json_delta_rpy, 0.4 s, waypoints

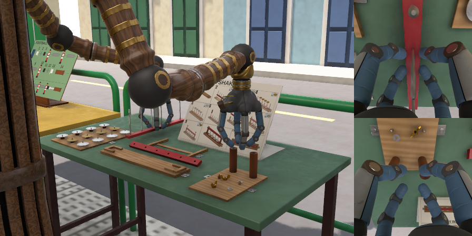R 538 -422 113, 0 0 -100, 71 70 0, 39, tips 0 -30 179, 29 0 179, 0 29 179, -29 0 179. L 716 152 35, 0 0 -100, -72 70 0, 39, tips 0 29 178, 29 -2 177, 2 -29 177, -28 2 177. Base. Camera -557 -1135 520, 72 65 -24, 67 -74 -2

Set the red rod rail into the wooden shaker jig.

{"right": {"position": {"x": -0.4, "y": 0.0, "z": 0.1}, "rotation": {"roll": -0.2, "pitch": -0.1, "yaw": 0.4}, "thumb": {"thumb_x": 0.0, "thumb_y": 0.2, "thumb_z": -0.1}, "index": {"index_x": 0.8, "index_y": 0.0, "index_z": 0.3}, "middle": {"middle_x": 0.0, "middle_y": 0.8, "middle_z": 0.3}, "ring": {"ring_x": -0.8, "ring_y": 0.0, "ring_z": 0.3}}, "left": {"position": {"x": -30.9, "y": -22.7, "z": 21.8}, "rotation": {"roll": 0.1, "pitch": 0.0, "yaw": 9.2}, "grip": 0.12, "thumb": {"thumb_x": 0.0, "thumb_y": -7.9, "thumb_z": -3.9}, "index": {"index_x": -9.5, "index_y": 7.4, "index_z": -4.5}, "middle": {"middle_x": -3.5, "middle_y": 9.0, "middle_z": -4.0}, "ring": {"ring_x": 8.0, "ring_y": -6.0, "ring_z": -4.0}}, "base": {"forward": -0.6, "left": 0.3, "turn_left": 0.0}}
